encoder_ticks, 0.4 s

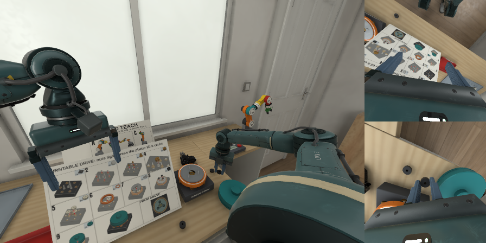R joints 39 86 -58 85 89 -71 -112, 363 -569 55, 0 0 -100, -94 -33 0, 24. L joints 110 2 -82 78 -71 102 -100, 412 -65 356, 0 0 -100, 0 100 0, 110. Torso joints 392. Base. Camera 98 -63 575, 68 -62 -40, -67 -74 0
2488,3028,1387,3010,3058,1246,777,24,3303,2070,1110,2939,1235,3204,907,110,392,0,0,2048

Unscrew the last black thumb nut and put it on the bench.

2455,2994,1368,2975,3043,1304,772,19,3303,2070,1109,2938,1235,3204,906,110,392,0,0,2048
